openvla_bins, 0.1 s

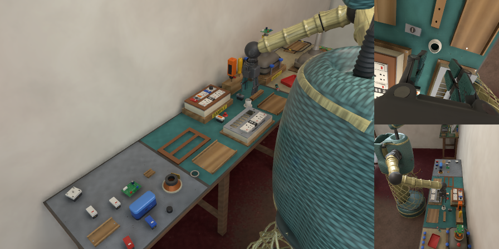R 350 -199 1548, 6 79 61, 72 39 -57, 53. Camera 933, -6 -79 -61

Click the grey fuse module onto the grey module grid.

121 119 141 128 128 128 120
